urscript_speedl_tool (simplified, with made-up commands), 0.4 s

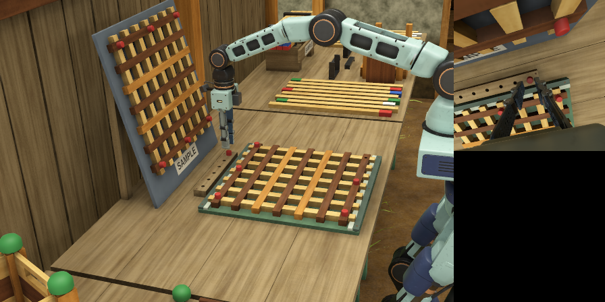R -41 796 1801, 0 100 0, 35 0 94, 28. Base. Camera 873, -2 42 91, 100 6 0

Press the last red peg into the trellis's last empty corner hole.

speedl(in_tool([0.001, 0.001, 0.064, 0.00, 0.00, 0.00]), a=5)
rq_move(203)
set_base([0.000, 0.000, 0.000])
